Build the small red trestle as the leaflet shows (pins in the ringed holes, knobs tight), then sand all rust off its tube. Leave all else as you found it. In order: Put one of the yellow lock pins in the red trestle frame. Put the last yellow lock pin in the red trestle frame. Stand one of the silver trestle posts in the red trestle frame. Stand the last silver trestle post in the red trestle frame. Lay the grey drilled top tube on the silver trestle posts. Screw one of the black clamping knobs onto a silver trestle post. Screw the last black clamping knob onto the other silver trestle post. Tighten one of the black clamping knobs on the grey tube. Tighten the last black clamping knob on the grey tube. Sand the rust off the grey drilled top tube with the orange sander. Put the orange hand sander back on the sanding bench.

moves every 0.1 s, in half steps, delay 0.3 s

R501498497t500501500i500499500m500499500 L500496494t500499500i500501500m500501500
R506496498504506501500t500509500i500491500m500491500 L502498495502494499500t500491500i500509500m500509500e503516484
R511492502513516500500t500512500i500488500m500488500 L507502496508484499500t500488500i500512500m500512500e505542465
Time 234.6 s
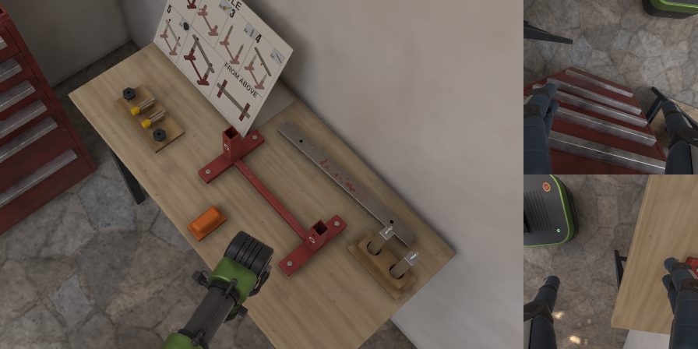C565 R493788300500600500555500584126t500425646i512574647m488574647e463701244 L318788387500600500445500416126t500575645i512426647m488426647e336680333

R526482508523532500500t500511500i500489500m500489500 L515504495516470499500t500489500i500511500m500511500
R541470514535546503500t500510499i500490499m500490499 L523504492525454500500t500489500i500511500m500511500
R556454517542560507500t500511500i500489500m500489500 L533494491534442495500t500489500i500511500m500511500
R569442516548568511500t500511500i500489500m500489500 L542482488541432490500t500489500i500511500m500511500
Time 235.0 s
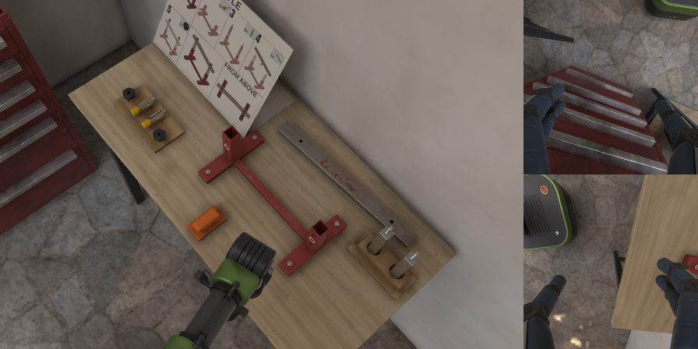C565 R494787300500600505560496580108t500437646i512562647m488562647e463702241 L318789387500600503450503413109t500564646i512438647m488438647e336685329

R581430519551572514500t500512500i500488500m500488500 L554468484545430482500t500489500i500511500m500511500
R589420520554572515500t500511500i500489500m500489500 L565456480546430474500t500489500i500511500m500511500
R596412522555570517500t500511500i500489500m500489500 L580446475545434464500t500489500i500511500m500511500
R603408522557568518500t500512500i500488500m500488500 L594438472543440453500t500489500i500511500m500511500
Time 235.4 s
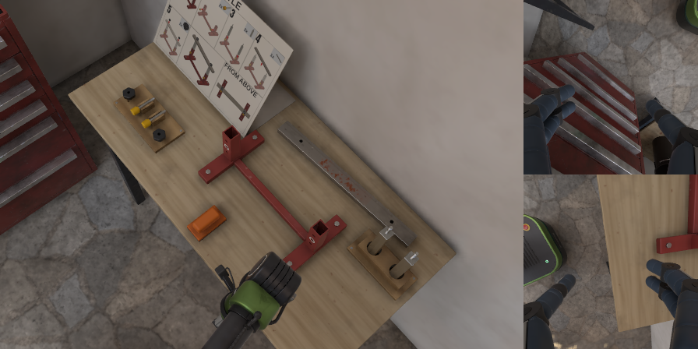C565 R503780304502596527583484553082t500450646i512549647m488549647e464706232 L324788387500598522482522404083t500551646i512451647m488451647e339701310

R607402522559568518500t500512500i500488500m500488500 L608434469542446443500t500489500i500512500m500512500
R610400524560566515500t500501500i500499500m500499500 L618432468539452434500t500488500i500512500m500512500
R610398526560566513500t500510498i500492499m500492499 L624430468534458427500t500488500i500512500m500512500
R611398527560564509500t500504500i500495500m500496500 L625428470530464422500t500498499i500502499m500502499
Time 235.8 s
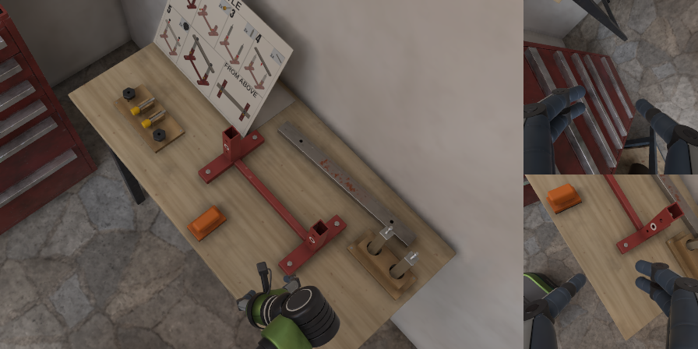C565 R519766308508585552597482513053t500464646i512535647m488535647e467707224 L337780383508589545520543412056t500537646i512464647m488464647e341711289

R608400526559564505500t500510498i500492499m500492499 L621428471527468419500t500490497i500508498m500508498
R604404526558564501500t500519495i500485497m500485497 L614426474526470415500t500495500i500505500m500505500
R587418521551558500500t500499500i500501500m500499500 L599428474522472416500i500504500m500504500
R568436515540548499500t500493502i500504501m500504501 L583430478518474418500t500499500
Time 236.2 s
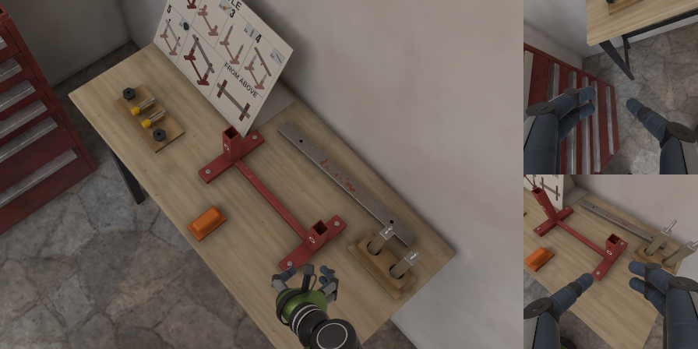C565 R536750313525566570596490475041t500471645i512529647m488529647e468708220 L357769379528573562554541427037t500528645i512473646m488473646e344715272

R543458508527534499500 L564438482516476429500t500488496i500510498m500510498
R523476505 L542452488512480443500t500499500i500499500m500499500
L525468492508486461500t500495499i500504499m500504499
L511482496505492477500t500506502i500497501m500497501
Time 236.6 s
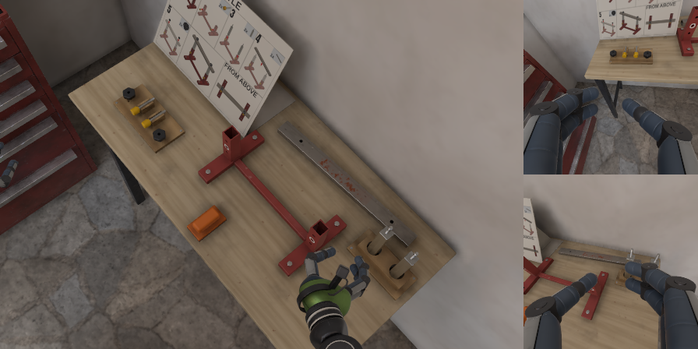C565 R549739316545550574586499448039t500471645i512528647m488528647e467709218 L372758375545551573577519440024t500520644i512479646m488479646e346716260

hold
hold
hold
hold
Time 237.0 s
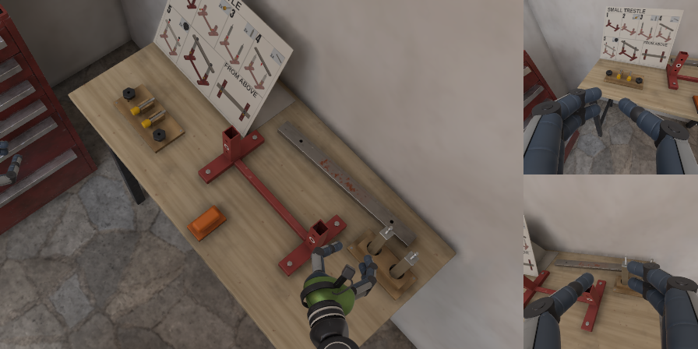C565 R551737317548547574584500445041t500470646i512529647m488529647e466709218 L375754374548541578583508445024t500521645i512479646m488479646e346715256

hold
hold
R497498497
R497496497 L497498497
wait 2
L499498498
hold
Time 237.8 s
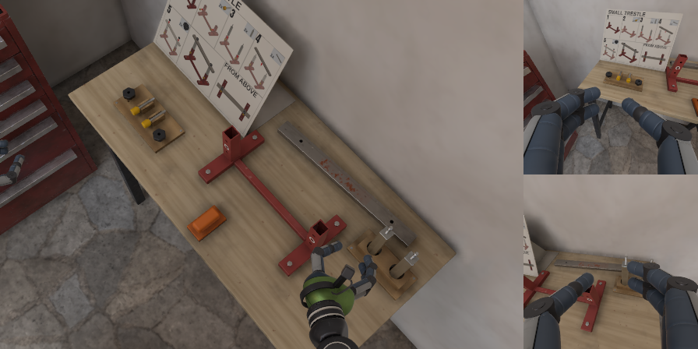C565 R550737317548547574584500445041t500470646i512529647m488529647e466709218 L375753374548541578583507445027t500523645i512479646m488479646e346715256

hold
B501501499
B507504494
B518511484
B530518473
B541524463
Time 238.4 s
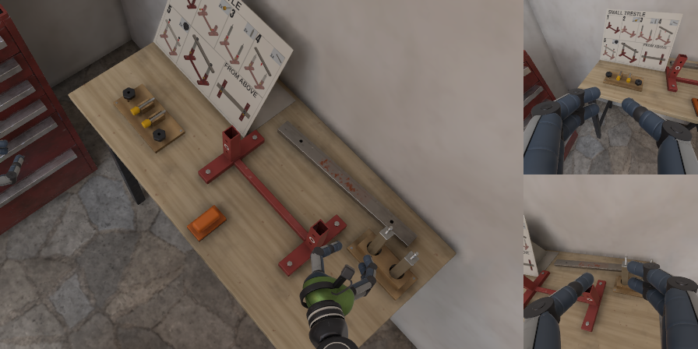C565 R550737316549547574583500445041t500470646i512529647m488529647e466709218 L375753374548541578583507445027t500523645i512479646m488479646e347715257

B549528457
B554531453
B554531452
B552530453
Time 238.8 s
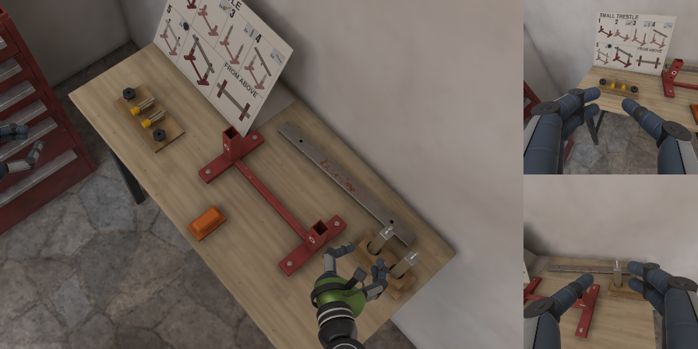C565 R559737316555547569578500438041t500470646i512529647m488529647e467709228 L390753389554540574578507438027t500523645i512479646m488479646e352715279

B546526458
B538522465
B527516475
B515509486
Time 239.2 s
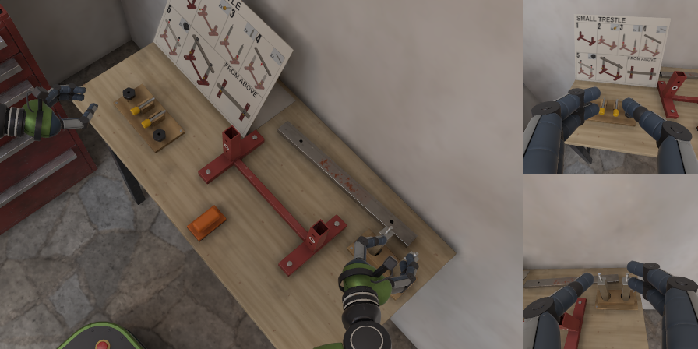C565 R574737319564547561569500428041t500470646i512529647m488529647e470709241 L416754413564541565569507428027t500523645i512479646m488479646e363715306

hold
hold
hold
hold
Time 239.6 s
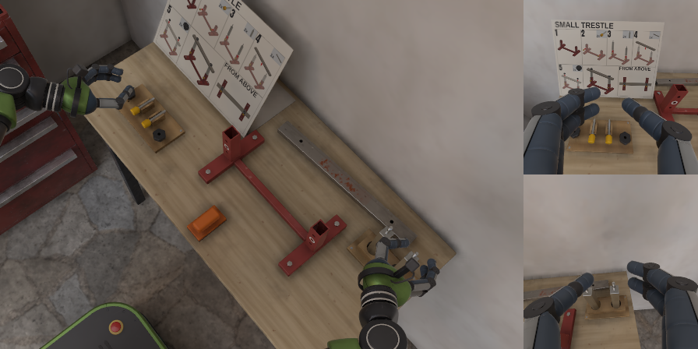C565 R581737317567547557565500424041t500470646i512529647m488529647e472710245 L430754422568541561564507424027t500523645i512479646m488479646e368715315

hold
hold
hold
hold
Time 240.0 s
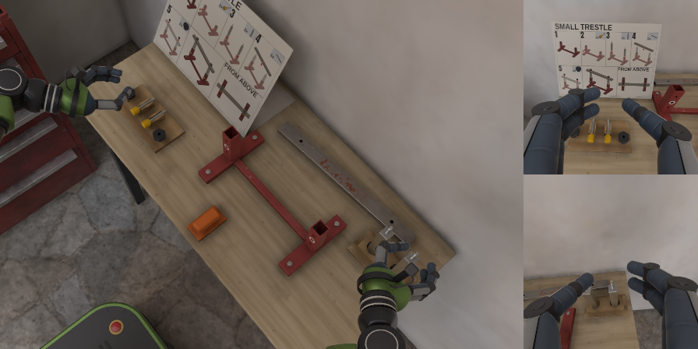C565 R581737315567547557565500424041t500470646i512529647m488529647e472709245 L429753420568541561565507424027t500523645i512479646m488479646e368715316

hold
hold
hold
hold
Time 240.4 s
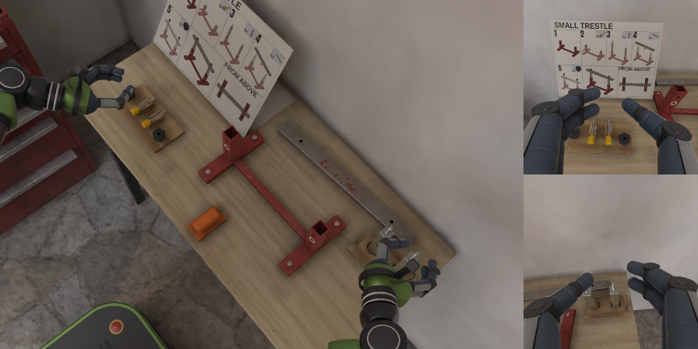C565 R581737317567547557565500424041t500470646i512529647m488529647e472709245 L429754421568541561564507424027t500523645i512479646m488479646e368715316

hold
hold
R497500499 L497502499
R497508497e500510500 L497510497e500512500
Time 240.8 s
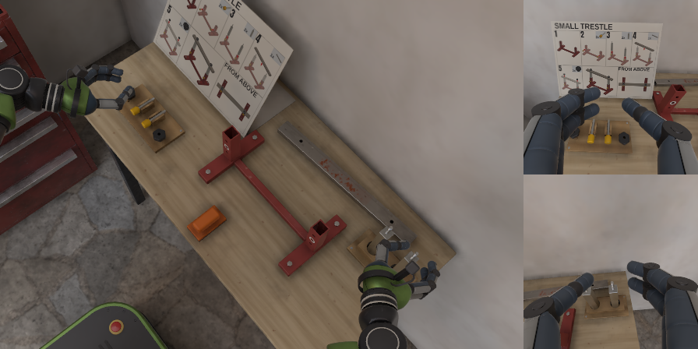C565 R581737316567547557565500424041t500470646i512529647m488529647e472709245 L429753421568541561565507424027t500523645i512479646m488479646e368715316

R497522497e502524499 L497522497e500524500
R497540499e503540501 L497538499e501542502
R499554498e503550501 L500554500e501552502
R500566500e503556501 L500568500e501558504
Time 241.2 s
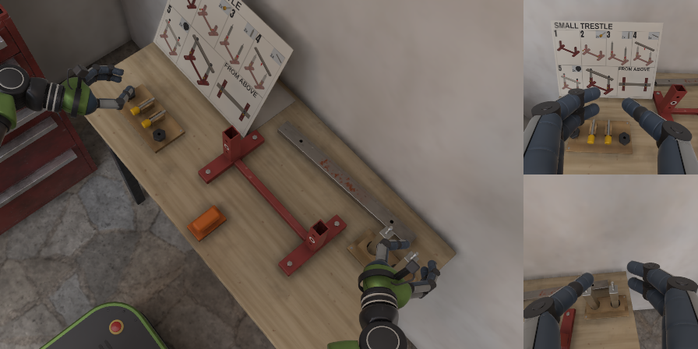C565 R581738316567547557565500424041t500470646i512529647m488529647e472711245 L429754421568541561564507424027t500523645i512479646m488479646e368717316

R499566498e503558501 L500568500e501560502
R497564499e503558501 L497566499e501560502
R497558499e500558500 L497556499e501558502
R497556499e501558502 L497556499e501558502
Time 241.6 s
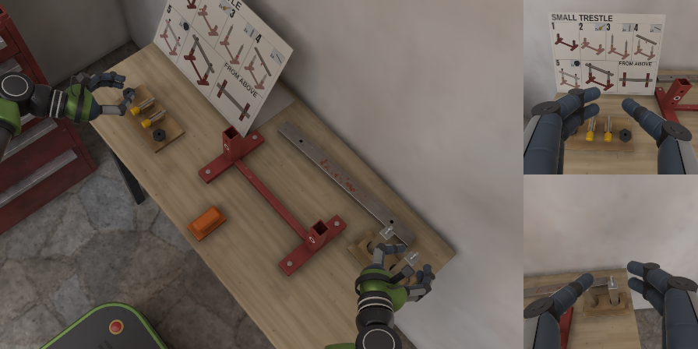C565 R581747316567547557565500424041t500470646i512529647m488529647e472719245 L429763421568541561565507424027t500523645i512479646m488479646e368725316

R497556499e503558501 L497556499e501558502
R497558499e503558501 L497558499e501558502
R497556499e503558501 L497556499e500558500
R497554499e503558501 L499554498e500558500
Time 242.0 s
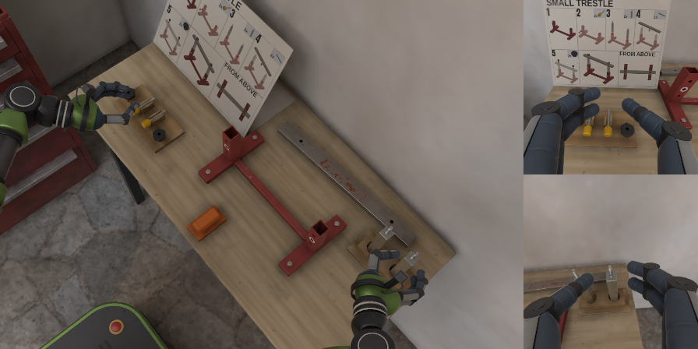C565 R581756316567547557565500424041t500470646i512529647m488529647e472728245 L429772421568541561565507424027t500523645i512479646m488479646e368734316

R497556499e503558501 L499556498e501558502
R499556498e503558501 L499556498e501558502
R499558498e503558501 L497558499e501558502
R499556498e503558501 L498558501e501558502
